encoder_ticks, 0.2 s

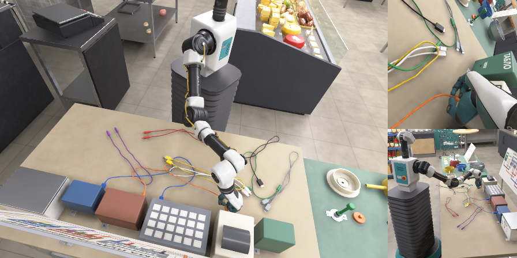R joints 40 35 61 36 -78 -53, 541 -537 32, -10 -34 -94, 83 49 -26, 0, tips 17 37 106, 19 54 108, 6 44 65, -10 42 58, -22 41 53. Torso joints 328. Base. Camera 619 -914 910, -40 52 -75, 75 66 7
2503,2447,2738,2461,1158,1442,0,17,37,106,19,54,108,6,44,65,-10,42,58,-22,41,53,328,0,0,2048

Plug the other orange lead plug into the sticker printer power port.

2501,2448,2741,2462,1158,1444,0,18,40,105,20,51,107,6,44,67,-10,41,60,-21,41,54,328,0,0,2048
